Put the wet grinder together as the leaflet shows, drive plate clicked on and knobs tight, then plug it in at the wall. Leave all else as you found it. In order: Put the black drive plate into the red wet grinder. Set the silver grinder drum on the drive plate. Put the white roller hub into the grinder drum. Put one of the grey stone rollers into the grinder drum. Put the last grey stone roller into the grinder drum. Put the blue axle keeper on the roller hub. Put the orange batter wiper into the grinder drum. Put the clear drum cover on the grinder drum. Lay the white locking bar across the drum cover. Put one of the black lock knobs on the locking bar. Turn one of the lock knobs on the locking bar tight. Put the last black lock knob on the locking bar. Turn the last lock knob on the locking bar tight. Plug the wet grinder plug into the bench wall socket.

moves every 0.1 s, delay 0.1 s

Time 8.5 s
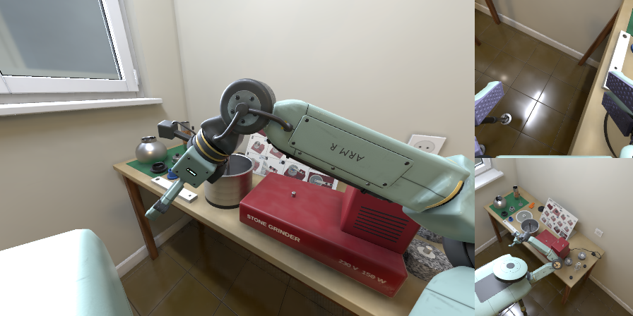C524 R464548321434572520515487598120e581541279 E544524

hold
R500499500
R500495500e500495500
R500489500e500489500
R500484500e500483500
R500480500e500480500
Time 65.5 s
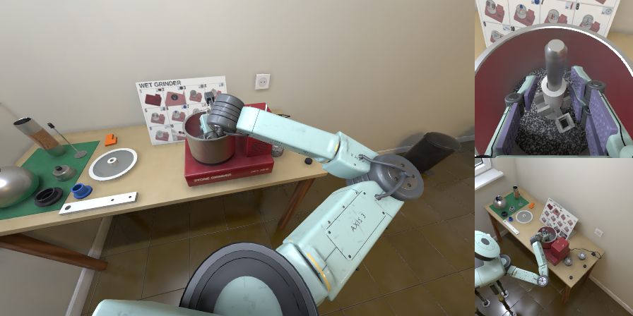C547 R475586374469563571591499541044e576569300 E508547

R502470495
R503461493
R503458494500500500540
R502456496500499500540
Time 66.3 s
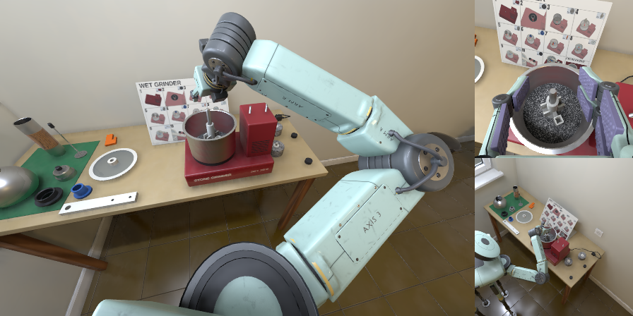C547 R478549371467563570590499544073e574551299 E508547

R538471509501497501500
R547481510501496501500
R550489511501497501500
R551494512501498501500
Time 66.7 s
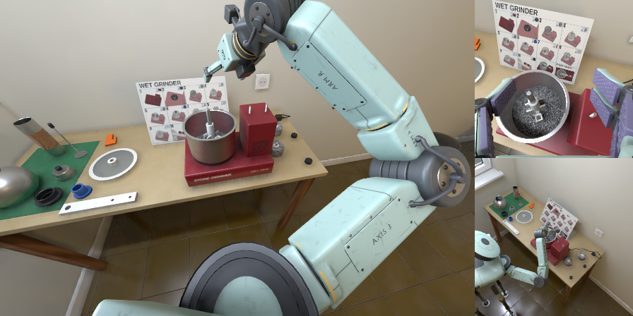C547 R497540375462562569588500548096e579557292 E508547

R549497511501498501500
R546499510501498500500e508521492
R543500509501498500500e506517493
R542503509500498500500
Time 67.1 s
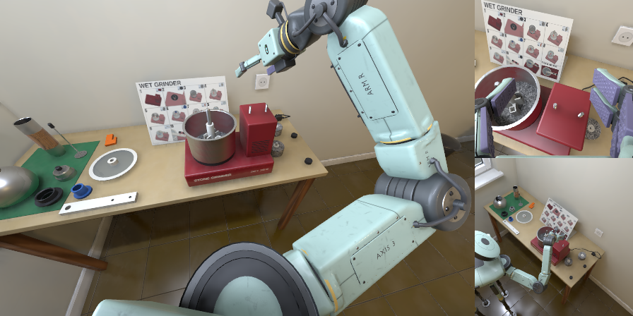C547 R517539379459560568586500552096e583565287 E508547

R546506510500498500500
R549512510501497501500
R547519510501497501500
R544526510501497500500
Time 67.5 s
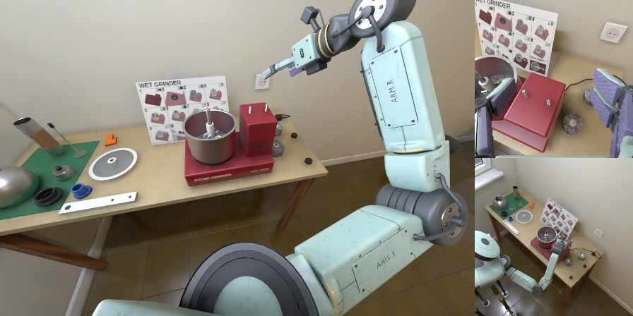C547 R538544383455559567583501555096e586573284 E508547

R536532508501497500500
R530541506501497501500
R524546505501497501500
R516550504500497500500
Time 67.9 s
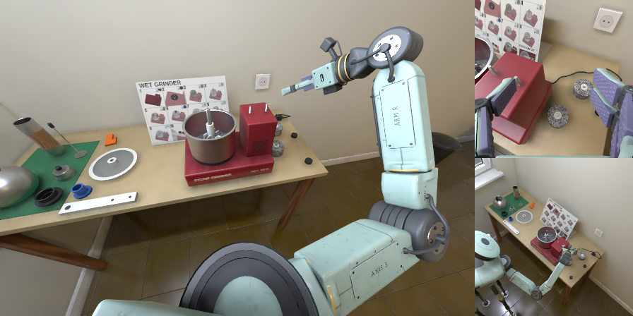C547 R551560386451558565580500560096e586587280 E508547

R509552502500497500500
R504552501501497500500e493541492
R501551500501497500500e492538491
R500552500500498500500e491535490
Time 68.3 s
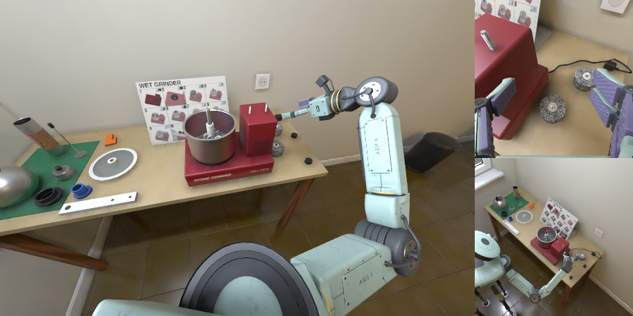C547 R554580386448557564578500563096e585600277 E508547

R500551500500498500500
R499551500500497501500
R500548499500497501500
R500541499
